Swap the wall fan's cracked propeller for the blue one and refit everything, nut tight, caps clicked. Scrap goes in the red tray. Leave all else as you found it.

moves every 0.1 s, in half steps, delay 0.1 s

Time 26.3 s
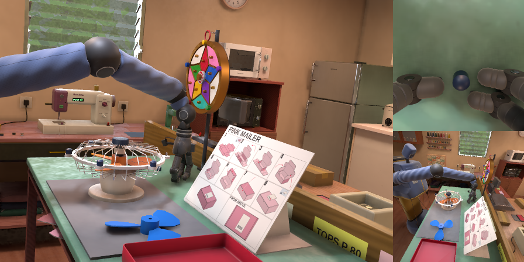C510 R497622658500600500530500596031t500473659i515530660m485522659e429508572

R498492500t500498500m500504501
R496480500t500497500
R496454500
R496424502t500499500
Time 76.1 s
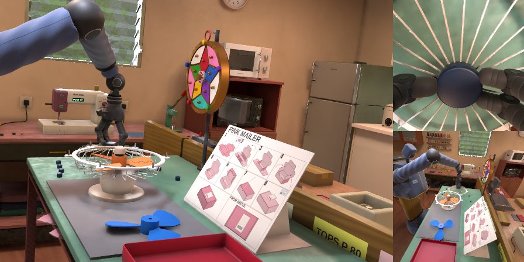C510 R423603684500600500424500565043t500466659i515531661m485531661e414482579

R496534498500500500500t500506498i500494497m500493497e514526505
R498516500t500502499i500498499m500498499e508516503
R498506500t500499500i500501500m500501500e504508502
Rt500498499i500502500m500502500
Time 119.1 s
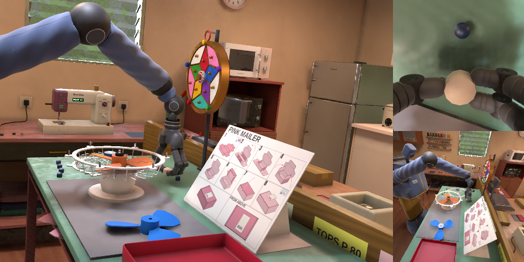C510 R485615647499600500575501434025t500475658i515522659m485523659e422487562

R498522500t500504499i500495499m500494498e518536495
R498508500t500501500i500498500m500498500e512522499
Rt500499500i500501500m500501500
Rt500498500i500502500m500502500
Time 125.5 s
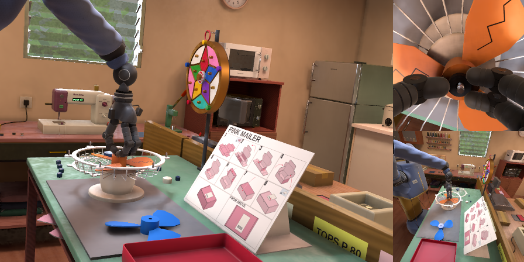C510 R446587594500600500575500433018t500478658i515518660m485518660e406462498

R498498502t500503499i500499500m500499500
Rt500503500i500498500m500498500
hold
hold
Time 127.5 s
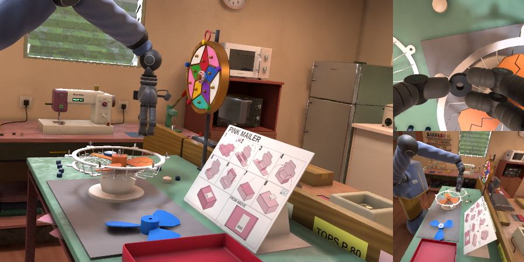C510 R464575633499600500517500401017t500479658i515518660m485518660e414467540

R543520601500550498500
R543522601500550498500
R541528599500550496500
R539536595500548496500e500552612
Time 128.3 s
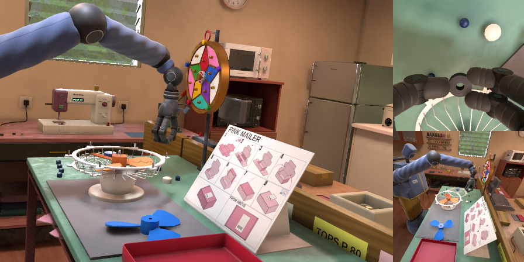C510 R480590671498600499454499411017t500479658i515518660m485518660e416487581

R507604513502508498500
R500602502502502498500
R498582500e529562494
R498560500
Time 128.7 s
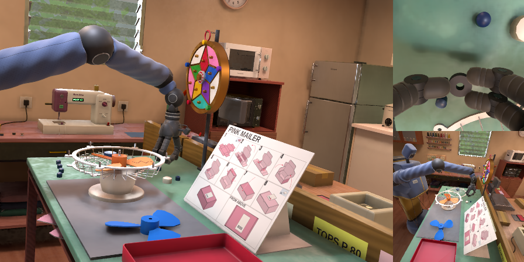C510 R483612675499600500447499416017t500479658i515518660m485518660e422502585

R496538500
R496520500t500501500
R498508500i500499500m500499500
Rt500499500i500501500m500501500
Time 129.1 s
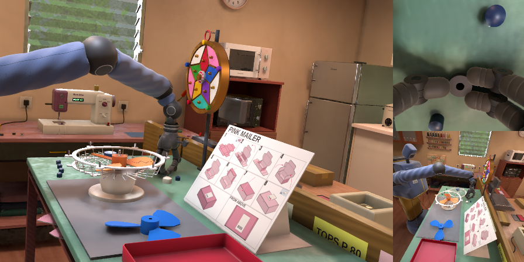C510 R483622675500600500447500415017t500479658i515518660m485518660e425508583

Rt500498500i500503500m500503500
Rt500496500i500504500m500504500
Rt500495500i500505500m500505500
Ri500505500m500505500
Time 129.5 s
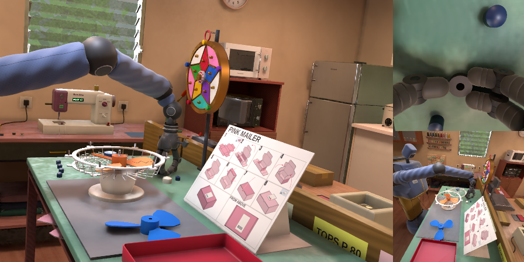C510 R483622675500600500447500415021t500477658i515520660m485521660e425508583

Rt500496501m500504501
Ri500504501m500503501
Rm500503501
Rt500498500
hold
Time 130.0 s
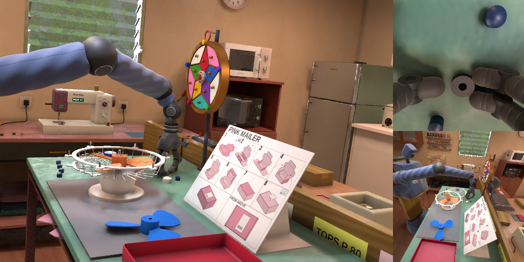C510 R483622675500600500447500415029t500473658i515525660m485525660e425508583

Ri500501501
Rt500500501
Rt500501500m500501501
R498496500t500496500i500507501m500507501
R498486500t500488504i500516505m500516505
R498468500t500489503i500518505m500518505
R496438500t500493502i500509503m500509503
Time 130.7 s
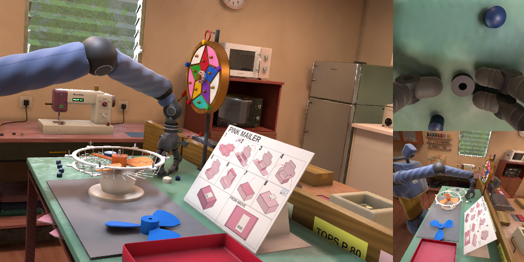C510 R483620675500600500447500415046t500466660i515534663m485534663e424507583

R496412498t500498501i500501500m500500501
R494396494i500496499m500496499
R491392487498496500500
R486394473498492500500i500498500
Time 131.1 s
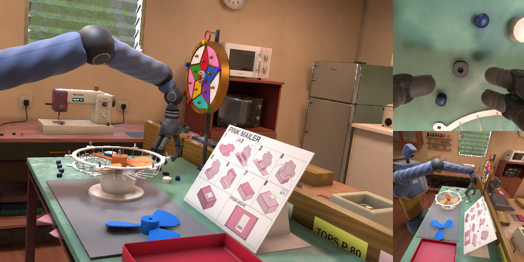C510 R483605674500600501447501415055t500462662i515539664m485539665e421498582

R479402456500488500500
R471418434500484500500e483424435
R462436419500482502500e480418422
R457454409500478502500
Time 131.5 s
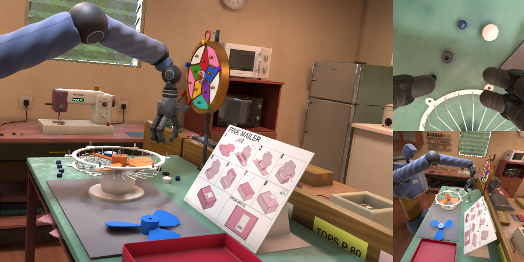C510 R479585665501600500454501411053t500462662i515537664m485537664e417482572

R455470402500476502500
R455482400498476502500
R453488400498476502500
R453490400498474502500
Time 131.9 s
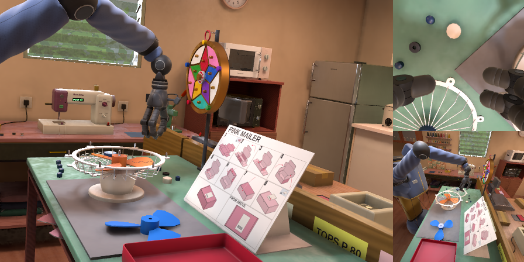C510 R470578645501600500470501405053t500462662i515537664m485537664e414469549

R453488398500474502500e496486391
R453488400500476502500
R453488400498476502500
R453490400498474502500
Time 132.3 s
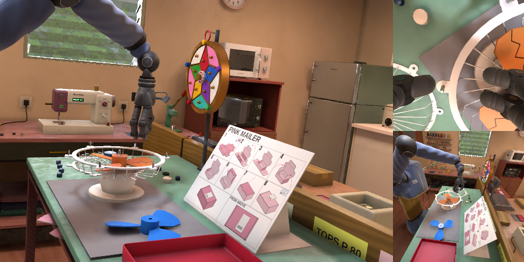C510 R459575621501600501490501400053t500462662i515537664m485537664e410463520

R453494402498474502500
R457502407498476502500
R462510417498480502500
R474518446498486502500e490504449
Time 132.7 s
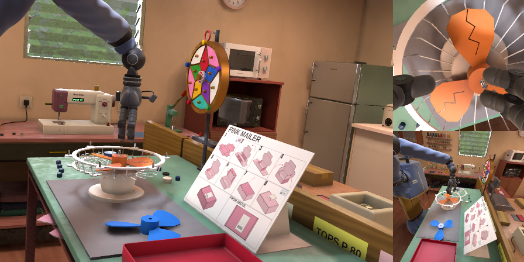C510 R450575602501600501506501400053t500462662i515537664m485537664e406461504

R486520473
R494512496
R496504502
R496498502500500500500
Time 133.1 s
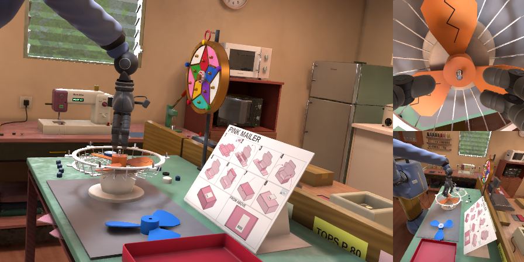C510 R447579594500600500513500401053t500462662i515537664m485537664e405462497

hold
R498498500
R498510500
R500524502
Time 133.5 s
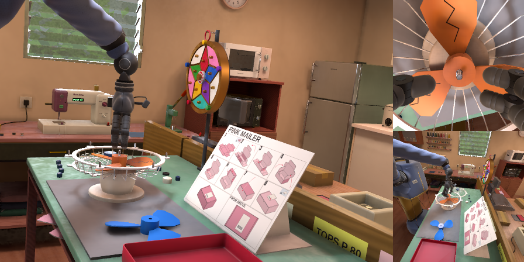C510 R447579594500600500513500401053t500462662i515537664m485537664e405463496

R498540502
R498548502
R498542500
R498528500t500502497i500496496m500496496
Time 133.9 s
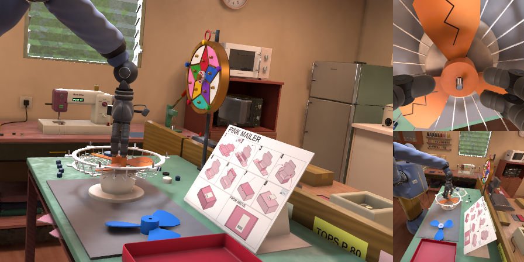C510 R447587594500600500513500401053t500462662i515537664m485537664e409467497

R496514502t500504496i500495496m500495496
R496504502t500504497m500495497
R498500502i500496499m500496499
Rt500502500i500495500m500495500
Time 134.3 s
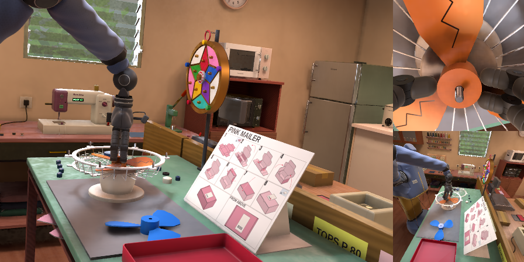C510 R447591594500600500513500401045t500465659i515533660m485532660e410469496

R498500502i500495500m500495500
Rt500498501i500495500m500501500
R498498502i500499500m500499500
Rt500501500i500499499m500498499e500498502
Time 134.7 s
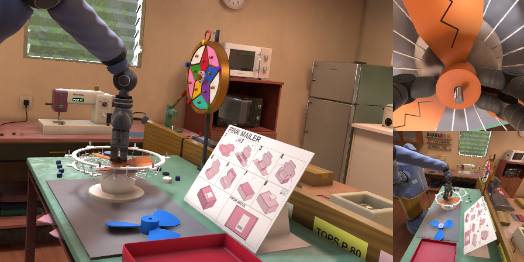C510 R447592594500600500513500401042t500465659i515528660m485530660e411469496

Rt500503499i500498499m500496499
Rt500505498i500497498m500496498
R498496502
R498486502t500505498i500494499m500494499
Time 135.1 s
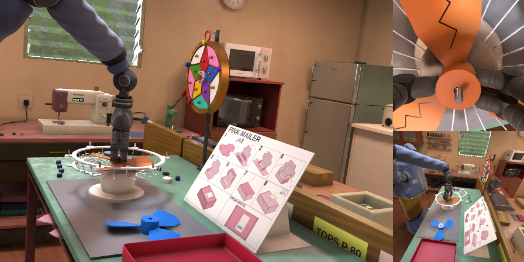C510 R447592594500600500513500401040t500466659i515528660m485529660e410468497

R498474502i500495499
R496462502
R496458502
R498456504
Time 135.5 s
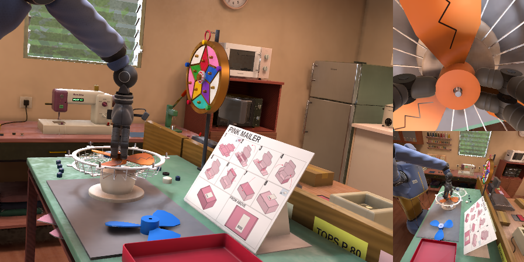C510 R447587594500600500513500401039t500466659i515527660m485528660e408466496

R498456504
R498456502
R498456502e482480501
R498454502
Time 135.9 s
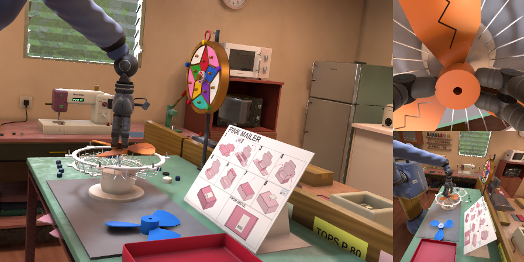C510 R447579594500600500513500401039t500466659i515527660m485528660e405463496

R500450496
R514448471500504500500
R530448444500508500500
R540464421500510500500
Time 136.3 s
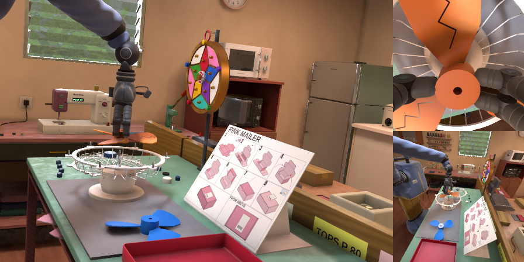C510 R448569592500600500512500401039t500466659i515527660m485528660e400458494

R549482411498512500500e483504453
R551496408498514500500e487510453
R551500408498514500500e491514453
R549504405498514500500e494518451
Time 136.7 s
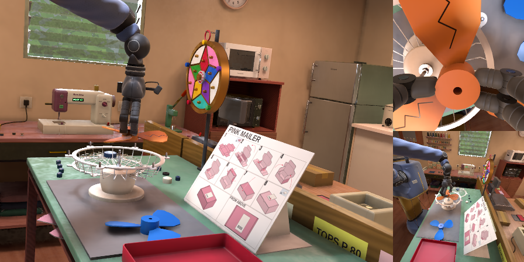C510 R459565573500600501503501400039t500466659i515527660m485528660e396459483

R549504405498514498500e493520455
R551506406498512498500e495520460
R551504406498512498500e497520464
R549504405498514500500e498520468
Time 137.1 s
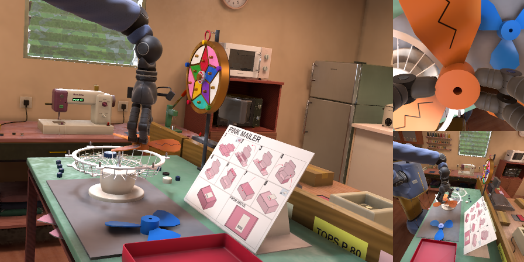C510 R470567553500600501493501400039t500466659i515527660m485528660e394463473

R549506405498514500500e500520470
R551506408498514498500e502520474
R551506408498514498500e504520476
R549506405498512498500e505520482
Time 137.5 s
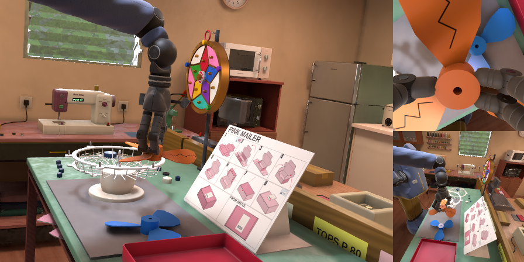C510 R481568532500600501483501401039t500466659i515527660m485528660e393466466

R551504406498512500500
R551504406498514500500
R551504408498514498500m500494498
R551504408498514498500
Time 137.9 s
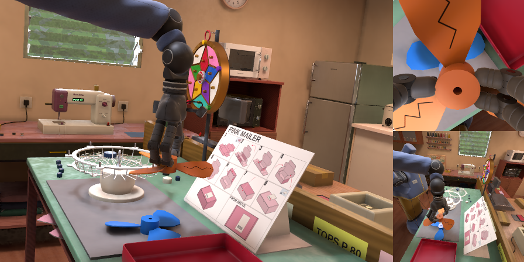C510 R494571508499600501472500404039t500466659i515527660m485528660e394472461

R551504408498512498500
R551506408498512498500
R551510408498514498500e530538498
R549522409498514500500e538550499
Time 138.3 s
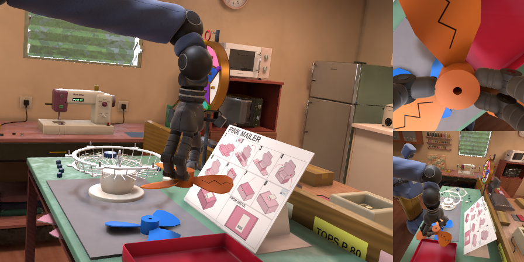C510 R505572488500600501464501407039t500466659i515527660m485528660e398477460

R546538415498512500500e540558499
R540560427498510498500
R532576442498508498500
R521584461498506498500
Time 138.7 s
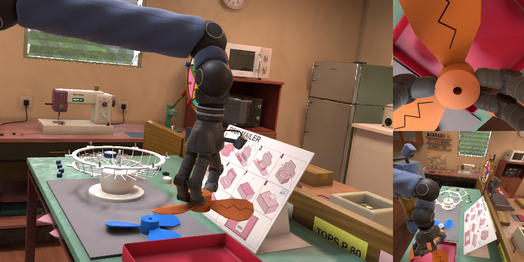C510 R514583470499600501456501410039t500466659i515527660m485528660e405488458

R512584479
R503564490
R500538500498500498500
R498514504
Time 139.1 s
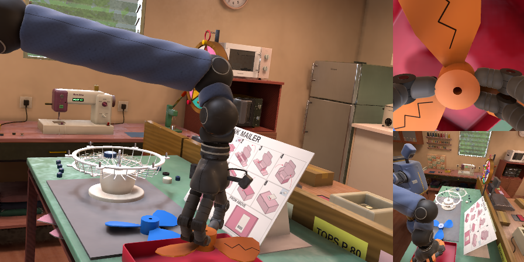C510 R517598465499600501454500411039t500466659i515527660m485528660e407495456

hold
hold
hold
R506504500
